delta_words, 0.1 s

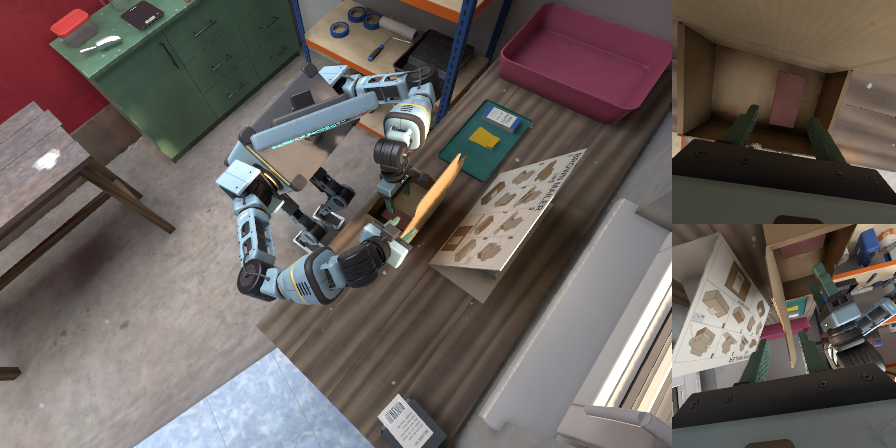R 82 770 332, 54 55 64, -76 -1 65, 40. L 90 912 484, 15 98 -16, -64 -3 -77, 68. Base. Camera 1841, -11 91 41, 99 12 0

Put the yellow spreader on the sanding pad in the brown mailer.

R right 0 L right 33 up 12 away 32 tipaway 0 open 20 B500500500
